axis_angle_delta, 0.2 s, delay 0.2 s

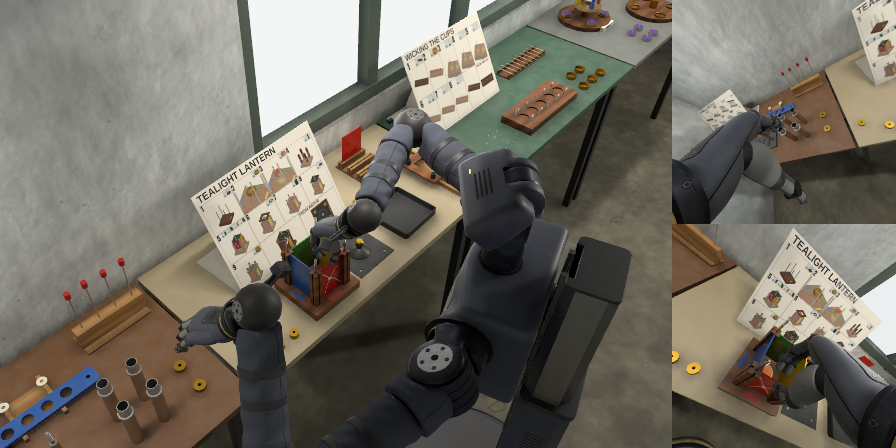R 453 -80 170, -1 0 -100, 95 -30 -1, 18, tips 15 30 124, 24 63 125, 6 63 125, -10 40 66, -21 39 60. L 443 343 347, 0 0 -100, -100 0 0, 96, tips 15 12 123, 21 -106 124, 4 -106 125, -13 -107 122, -28 -104 102. Base. Camera -26 826 1287, 32 -64 -70, -90 -45 0

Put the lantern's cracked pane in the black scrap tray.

right position: -0.1 0.0 -3.5; rotation: 0.34 -0.89 0.31 0.1; gripper: 0.8; thumb: 0.0 0.5 0.0; index: 0.0 -0.7 0.0; middle: 0.0 -0.7 0.0; little: 0.0 0.0 0.0
left position: 0.0 0.0 0.0
base: 0.0 0.0 0.0
